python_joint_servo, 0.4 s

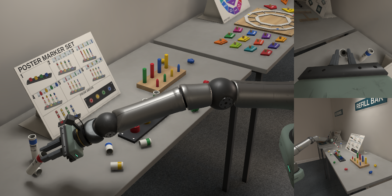R joints -19 72 -9 35 -16 10 8, 936 240 898, 89 14 -43, 29 -91 30, 24. Torso joints 430. Base. Camera 529 1259 1712, 7 -86 -51, -100 -7 -1
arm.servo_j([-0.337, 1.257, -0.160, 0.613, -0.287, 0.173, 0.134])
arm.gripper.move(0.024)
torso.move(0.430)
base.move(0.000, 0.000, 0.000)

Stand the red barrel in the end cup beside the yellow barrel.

arm.servo_j([-0.349, 1.277, -0.200, 0.643, -0.281, 0.124, 0.166])
arm.gripper.move(0.000)
